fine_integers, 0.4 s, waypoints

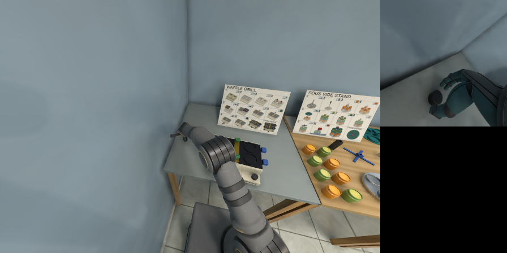R 555 327 29, 0 0 -100, 98 19 0, 46, tips 12 10 104, 20 68 106, 5 69 105. Base. Camera 19 177 694, 69 15 -71, 21 -98 0
55479,32711,2859,-20022,-24200,80,4590,1225,998,10426,1984,6796,10567,513,6901,10505,0,0,0

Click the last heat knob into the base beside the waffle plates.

55409,32682,1936,-20020,-24202,65,4576,1229,992,10426,1983,6814,10568,606,6895,10483,109,2,0
